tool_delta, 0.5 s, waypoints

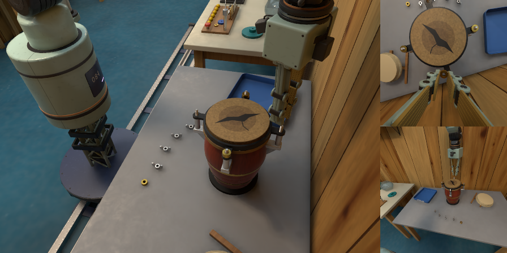R 189 467 487, 0 100 -1, 68 0 73, 19. Base. Camera 1470, -5 72 70, 100 7 0

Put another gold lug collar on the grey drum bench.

R599323501499501525492 B500500500
